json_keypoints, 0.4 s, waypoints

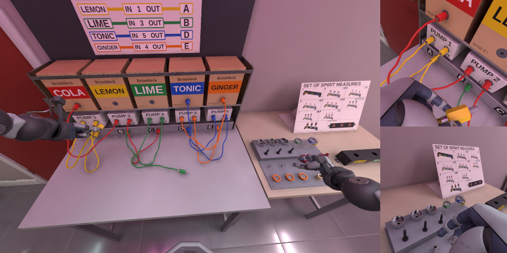R 406 -406 190, 53 37 -77, 57 -82 0, 17, tips 13 18 104, 13 60 106, 5 36 62, -8 34 55. L 511 369 252, 50 -64 -58, -36 -76 54, 6, tips 13 -27 104, 14 -52 106, 6 -38 53, -9 -37 46. Base. Head 0 45. Camera 133 0 649, 71 0 -71, 0 -100 0
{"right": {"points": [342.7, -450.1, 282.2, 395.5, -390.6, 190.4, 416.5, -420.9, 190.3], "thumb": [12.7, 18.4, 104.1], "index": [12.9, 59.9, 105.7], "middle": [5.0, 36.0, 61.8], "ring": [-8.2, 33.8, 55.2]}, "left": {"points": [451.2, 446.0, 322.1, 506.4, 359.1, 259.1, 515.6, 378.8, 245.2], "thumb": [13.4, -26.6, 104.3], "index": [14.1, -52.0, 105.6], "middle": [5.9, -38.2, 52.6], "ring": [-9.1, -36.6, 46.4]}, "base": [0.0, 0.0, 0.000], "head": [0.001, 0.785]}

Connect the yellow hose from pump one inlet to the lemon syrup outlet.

{"right": {"points": [343.0, -450.5, 281.9, 395.7, -390.9, 190.2, 416.8, -421.2, 190.0], "thumb": [12.6, 18.0, 104.1], "index": [12.5, 60.3, 105.2], "middle": [4.9, 36.1, 62.0], "ring": [-8.2, 33.5, 55.3]}, "left": {"points": [533.2, 417.6, 321.1, 616.6, 360.8, 255.4, 616.1, 377.0, 243.8], "thumb": [16.9, -46.1, 96.8], "index": [16.6, -31.4, 97.1], "middle": [5.8, -38.2, 52.0], "ring": [-9.2, -36.6, 46.3]}}
